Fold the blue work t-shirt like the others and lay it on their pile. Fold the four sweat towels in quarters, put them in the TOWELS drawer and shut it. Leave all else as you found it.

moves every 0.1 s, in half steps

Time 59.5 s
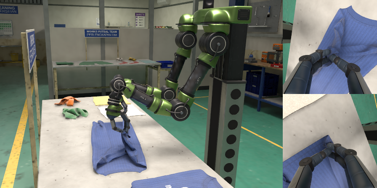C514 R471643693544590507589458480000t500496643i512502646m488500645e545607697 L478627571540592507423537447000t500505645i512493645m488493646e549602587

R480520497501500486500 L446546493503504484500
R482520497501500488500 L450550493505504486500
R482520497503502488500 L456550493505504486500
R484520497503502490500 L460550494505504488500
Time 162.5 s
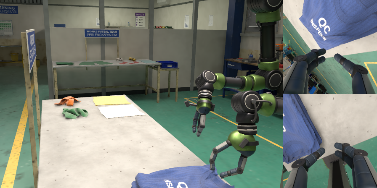C514 R564610531483598494502506600024t500479646i512520646m488520646e656558576 L565611447439579491575553461021t500520645i512482647m488482647e671559467

hold
hold
hold
hold
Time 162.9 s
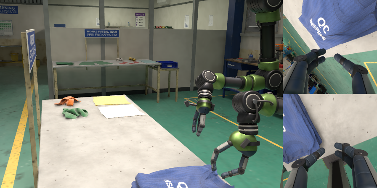C514 R564610531483598494501506600024t500479646i512520646m488520646e656558576 L565611447439579491575553461021t500520645i512482647m488482647e672559467

hold
hold
B500498500
B500494500
B500490500
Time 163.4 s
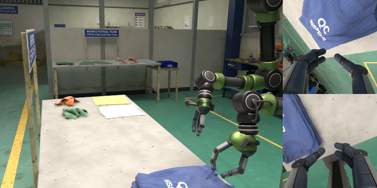C514 R563610532483598495501506600024t500479646i512520646m488520646e656558577 L565611448439579491575553461021t500520645i512482647m488482647e671559468

R499500504 B501487500
B501483500
B500479500
B500475500
